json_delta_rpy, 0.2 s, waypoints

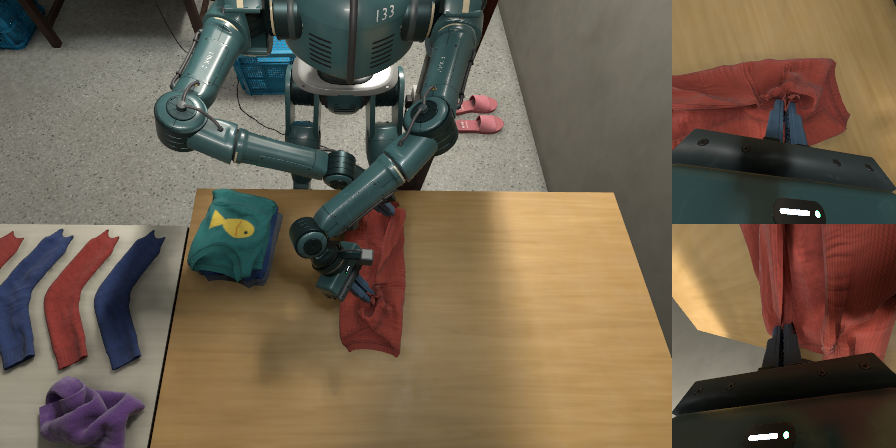R 383 96 35, -1 57 -82, -4 -82 -57, 3. L 588 38 36, 30 57 -76, 88 -47 0, 5. Base. Camera 817 -41 859, -43 2 -90, 0 100 2

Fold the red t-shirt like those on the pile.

{"right": {"position": {"x": -0.3, "y": -1.4, "z": -1.0}}, "left": {"position": {"x": -0.6, "y": -2.8, "z": -1.0}}, "base": {"forward": -0.1, "left": -0.1, "turn_left": 0.0}}
